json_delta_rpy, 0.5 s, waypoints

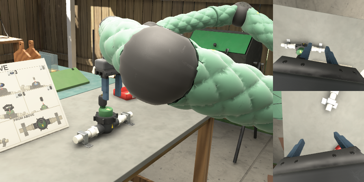R 765 43 169, 0 0 -100, 85 53 0, 100. L 662 393 207, 1 -1 -100, 6 100 0, 45. Camera 37 1082 511, 58 -76 -30, -79 -61 3

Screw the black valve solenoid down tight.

{"right": {"position": {"x": 0.4, "y": -0.2, "z": -0.3}}, "left": {"position": {"x": -16.1, "y": 12.1, "z": 0.4}, "rotation": {"roll": 0.2, "pitch": 0.4, "yaw": -0.1}}}
